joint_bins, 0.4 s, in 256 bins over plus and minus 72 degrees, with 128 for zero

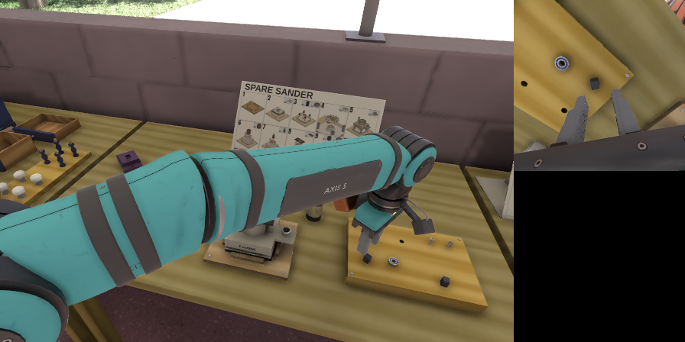R joints 34 7 95 0 78 -98, 616 -370 932, 0 0 -100, -90 43 0, 32. Camera 138 -316 1434, 73 32 -60, 41 -91 1

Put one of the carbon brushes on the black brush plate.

128 128 128 128 128 128 73
